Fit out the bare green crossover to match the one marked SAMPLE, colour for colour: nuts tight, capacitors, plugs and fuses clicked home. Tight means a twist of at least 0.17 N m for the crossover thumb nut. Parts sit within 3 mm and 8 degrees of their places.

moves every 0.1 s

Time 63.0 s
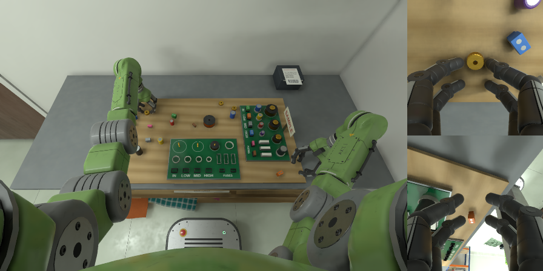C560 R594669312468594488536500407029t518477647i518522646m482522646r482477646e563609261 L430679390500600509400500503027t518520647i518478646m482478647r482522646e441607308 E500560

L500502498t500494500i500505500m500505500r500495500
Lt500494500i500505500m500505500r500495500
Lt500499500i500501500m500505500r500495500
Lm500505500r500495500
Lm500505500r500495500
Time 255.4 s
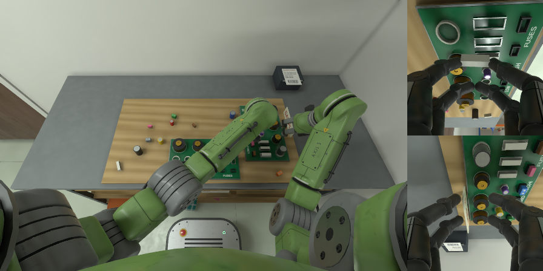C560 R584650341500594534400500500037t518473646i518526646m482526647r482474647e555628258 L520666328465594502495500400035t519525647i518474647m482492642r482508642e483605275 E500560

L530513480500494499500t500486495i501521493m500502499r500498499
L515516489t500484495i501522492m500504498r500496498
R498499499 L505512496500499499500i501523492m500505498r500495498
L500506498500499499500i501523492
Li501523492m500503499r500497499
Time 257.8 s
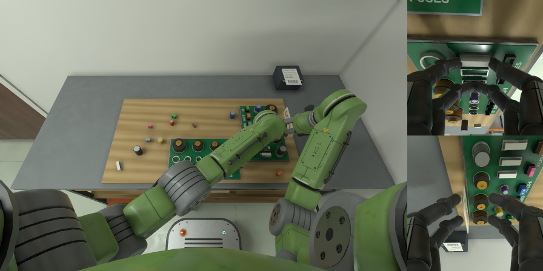C560 R584650341500594534400500500037t518473646i518526646m482526647r482474647e555628258 L526675323466594499501500400035t519525647i518475646m482493642r482507642e488607275 E500560

Li503516496m500498501r500502501
Lt500486496i503519494m500501500r500499500
Lt500485495i503521493m500503499r500497499
L499500499t500492498i501511497m500502499r500498499
L499498499t499500500i500500501m500499500r500501500
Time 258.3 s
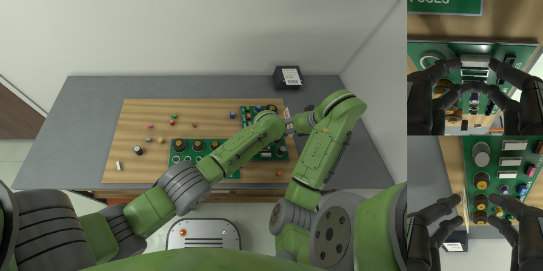C560 R584650341500594534400500500037t518473646i518526646m482526647r482474647e555628258 L526675323466594500501500400035t518525647i518475647m482493642r482507642e488607275 E500560

Lt500501500i500499500m500498500r500502500
Lt500502500i500499500m500497501r500503501
Lt500502499i500499499m500497500r500503500
Lt500503499i500498499m500496500r500504500
Lt500507500i500492500m500484503r500516503
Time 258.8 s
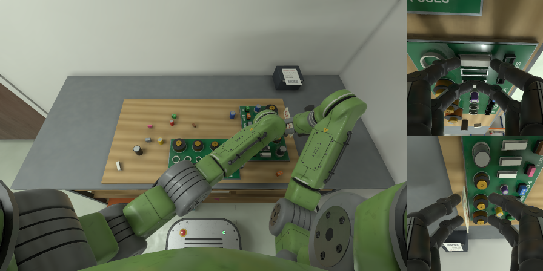C560 R584650341500594534400500500037t518473646i518526646m482526647r482474647e555628258 L526674323465594499500500400041t518528646i518472647m482489642r482511642e488607275 E500560

L499499499t501507500i500491500m500480504r500520504
Lt501499500i500501500m500489504r500511504
L499490499t501494500i500506500m500499502r500501502
L498478500500501500500t500492500i500509500m500501501r500499501e498494499
L484476504500515499500t500490498i500515497m500515496r500485496
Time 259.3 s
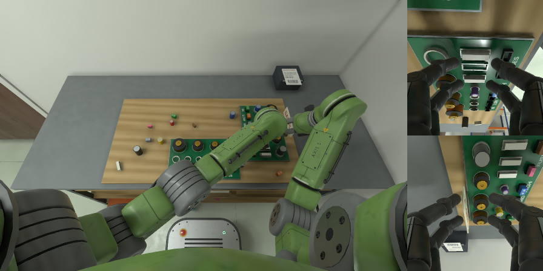C560 R584650341500594534400500500037t518473646i518526646m482526647r482474647e555628258 L526670323466594500500500400041t519528646i518471647m482476647r482524647e487605275 E500560

L464481511500534500500t500498500i500502500m500501500r500499500
L452487515500545500500t500497500i500505499m500504499r500495499
L450492516500548501500t500487496i500518494m500516494r500484494
L451496515500547501500t500499501i500500501m500497501r500503501
L454498514500546501500m500493502r500507502
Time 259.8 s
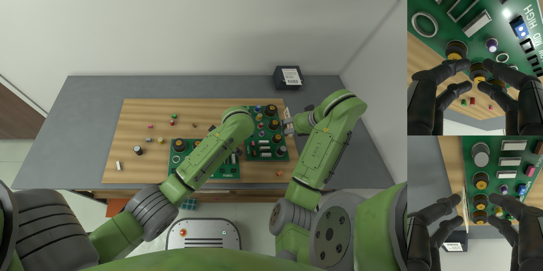C560 R584649341500594534400500500037t518473646i518526646m482526647r482474647e555628259 L504663332477594523430500429013t519516644i518487643m482489643r482511643e467618262 E500560

L457498513501544501500
L460499512501541501500
L463499510501538501500
L466499508501535501500
L469500507501532501500
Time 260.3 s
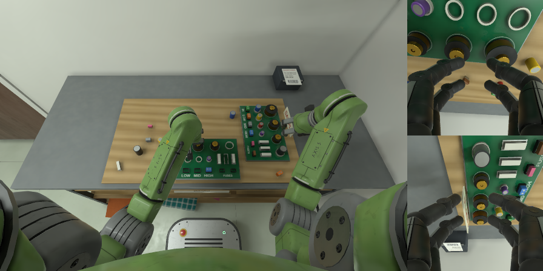C560 R584649341500594534400500500037t518473646i518526646m482526647r482474647e555628259 L483663339499594534400501497030t519523647i518477647m482477646r482522646e453626251 E500560

L471501507501531501500
L472501507500530501500
L471501506500530501500
L469501506501531500500
L468502506501533500500
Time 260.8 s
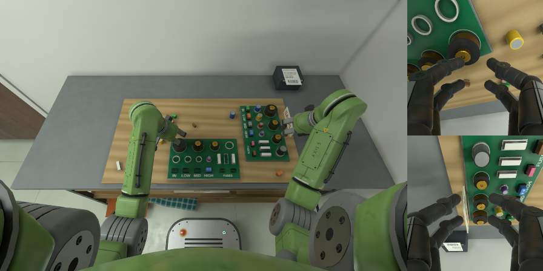C560 R584649341500594534400500500037t518473646i518526646m482526647r482474647e555628259 L468664343518594529415500552030t519523647i518477647m482477646r482522646e450628251 E500560

L465503506500535501500
L462503507500538501500
L461505507500539501500
L462507506500538501500
L469509504500531500500
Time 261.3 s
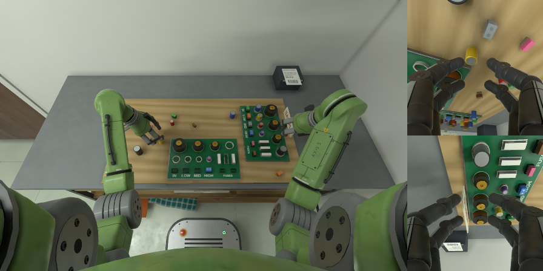C560 R584649341500594534400500500037t518473646i518526646m482526647r482474647e555628258 L448667346533594510470500595030t519523647i518477647m482477646r482523646e445626267 E500560

L477511503501522500500
L487508501501512501500
hold
hold
hold
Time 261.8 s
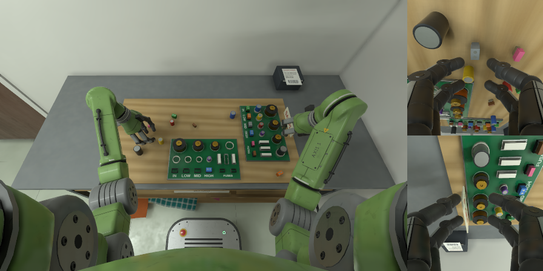C560 R584649341500594534400500500037t518473646i518526646m482526647r482474647e555628258 L442670347534594503491500600030t519523647i518477647m482477646r482523646e442625272 E500560

L500500499500500500500
L500500499
L500502499t500495500i500504500m500504500r500496500
L501509499t500494500i500505500m500505500r500495500
L501514499500501500500t500494500i500506500
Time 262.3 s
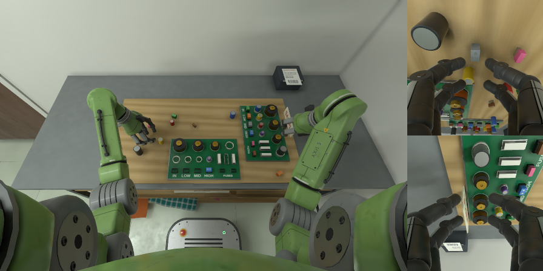C560 R584649341500594534400500500037t518473646i518526646m482526647r482474647e555628258 L442672347534594503491500600024t519519647i518480647m482480646r482520647e442626272 E500560

L501512500t500494500i500506500m500505500r500495500
L500507499t500494500i500506500m500505500r500495500
L500503499t500494500i500506500m500505500r500495500
Lt500494500i500506500m500505500r500495500e501508500
Lt500500499i500501499m500505500r500495500
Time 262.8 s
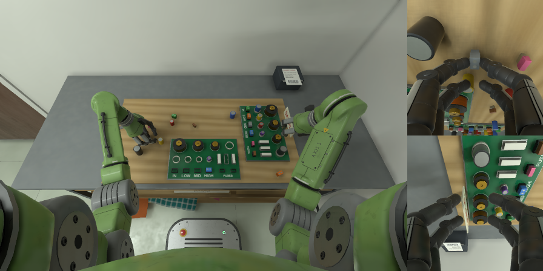C560 R584649341500594534400500500037t518473646i518526646m482526647r482474647e555628258 L442676347534594503492500600011t519512648i518486648m482487647r482513647e442628272 E500560

Lt500500499m500505500r500495500
Lm500505500r500495500
Lm500505500r500495500
Lm500505500r500495500
Lt500490496i500513495m500511494r500489494
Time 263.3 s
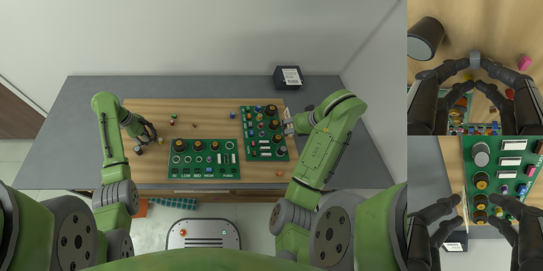C560 R584649341500594534400500500037t518473646i518526646m482526647r482474647e555628258 L442676347534594503492500600012t519513647i518485647m482493647r482507647e442628272 E500560

Lt500478489i500530485m500527483r500473483
Lt500469481i500542472m500539469r500461469
Lt500469480i500543469m500539468r500461468
Lm500539469
L501499499r500461469
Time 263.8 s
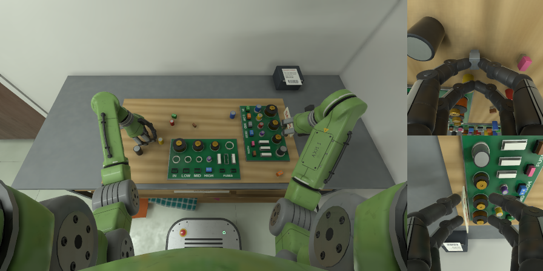C560 R584649341500594534400500500037t518473646i518526646m482526647r482474647e555628258 L442676347534594503492500600007t519510646i518487646m482495645r482504645e442628272 E500560

hold
Lt500470481
hold
hold
L500497499
L501493499
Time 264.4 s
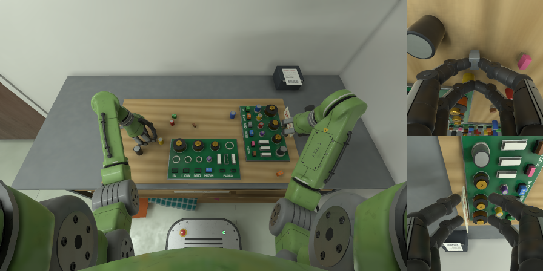C560 R584649341500594534400500500037t518473646i518526646m482526647r482474647e555628258 L443675347534594503492500600007t519510646i518487646m482495645r482504645e442628272 E500560

L504484496
L510476492
L526475482500501500500
L541477473500502500500e514498476
L549482467500503500500
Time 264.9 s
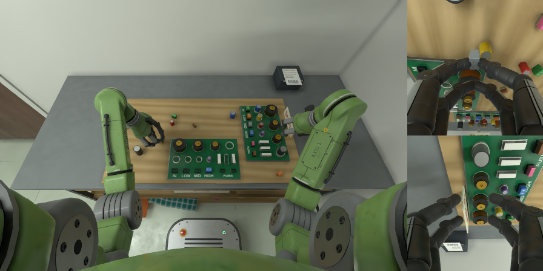C560 R584649341500594534400500500037t518473646i518526646m482526647r482474647e556628258 L456663338534594504493499600007t519510646i518487646m482495645r482504645e446626265 E500560

L551488466499503499500
L551494466499503499500
L551498466499503499500
L550500467
L547503468499502499500
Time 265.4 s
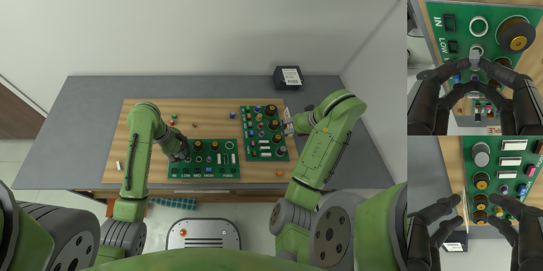C560 R584650341500594534400500500037t518473646i518526646m482526647r482474647e555628259 L483661320533594502497499600007t519510646i518487646m482495645r482504645e450627249 E500560

L542507471499503499500
L535510475
L523515483
L512519491500501499500
L504514497
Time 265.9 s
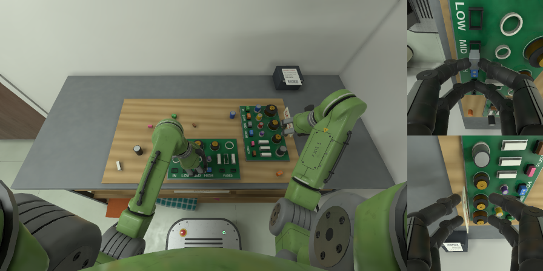C560 R584650341500594534400500500037t518473646i518526646m482526647r482474647e555628259 L497669311533594500500500600007t519510646i518487646m482495645r482504645e449630242 E500560

L500506499
hold
hold
hold
hold
L501503499
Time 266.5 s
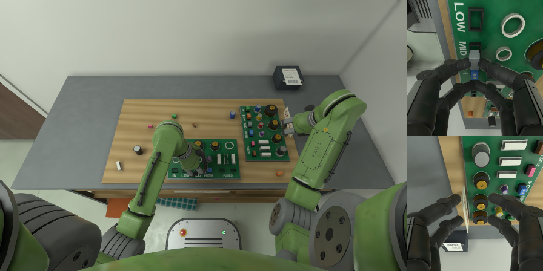C560 R584650341500594534400500500037t518473646i518526646m482526647r482474647e555628259 L497670311534594500501500600007t519510646i518487646m482495645r482504645e449630242 E500560

L501507500500501500500
L500508500
L500506499
L500506498t499471482
L500506499
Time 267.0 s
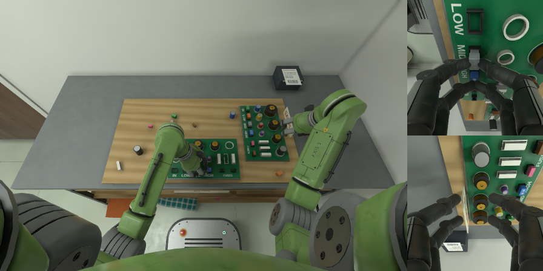C560 R584649341500594534400500500037t518473646i518526646m482526647r482474647e555628259 L497673312534594500501499600007t518510645i518487646m482495645r482504645e449631242 E500560

L500505499
L500505499
hold
hold
L500506499
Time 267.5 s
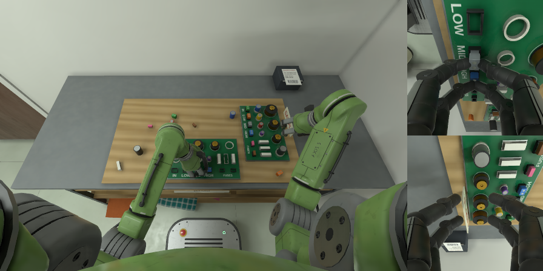C560 R584649341500594534400500500037t518473646i518526646m482526647r482474647e555628259 L497673312534594500501499600007t518510645i518487646m482495645r482504645e449632242 E500560

L500508499
L499509498
L499511498
Lt501470481i500543470
hold
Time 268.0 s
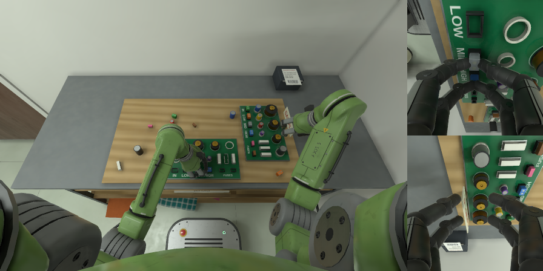C560 R584649341500594534400500500037t518473646i518526646m482526647r482474647e556628259 L497674312534594501501499600007t518510645i518487645m482495645r482504645e449632242 E500560

L500505499
L500501499
L500500499
L500499499
hold
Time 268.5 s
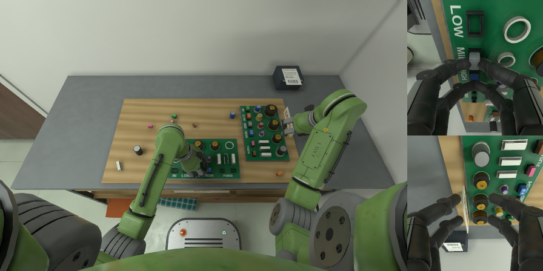C560 R584649341500594534400500500037t518473646i518526646m482526647r482474647e555628259 L497674311534594500501500600007t518510645i518487645m482495645r482504645e449632242 E500560

L500499499
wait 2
L500500499t500484492i500524488m500522487r500478487
L500501499t499500500i500501500m500501500r500499500
Lt500501500i500499500m500499500r500501500
Lt500501500i500499500m500499500r500501500
Lt500501499i500499499m500499499r500501499
Lt500502500i500498500m500498500r500502500
Lt500509500i500492500m500489500r500512500
Lt500510501i500492501m500487501r500514501
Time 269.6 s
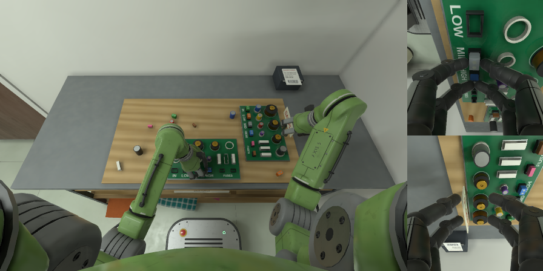C560 R584650341500594534400500500037t518473646i518526646m482526647r482474647e555628259 L497674311534594500501500600017t518515646i518482646m482491645r482509645e448632242 E500560

L500497499t500504501i500497501r500511502
L499485500t500505500i500495500m500490501r500509501
L496475505500496500500t500504500i500495500m500493500r500507500
L487476524500485499500i500497500m500495501r500505500
L478482543500474498500r500503500
